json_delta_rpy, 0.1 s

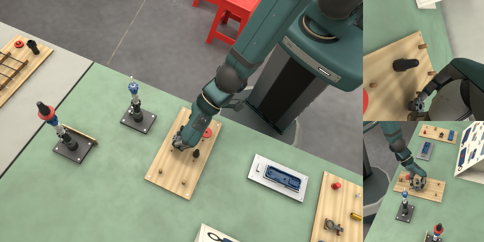R 604 -37 32, 23 -41 -88, 87 49 0, 11, tips 15 28 124, 16 64 125, 7 44 71. Camera 831 161 718, -35 -30 -89, -75 66 7

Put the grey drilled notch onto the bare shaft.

{"arm": {"position": {"x": 1.7, "y": -3.8, "z": 17.2}, "rotation": {"roll": 0.0, "pitch": 0.0, "yaw": -0.5}, "grip": 0.00}}
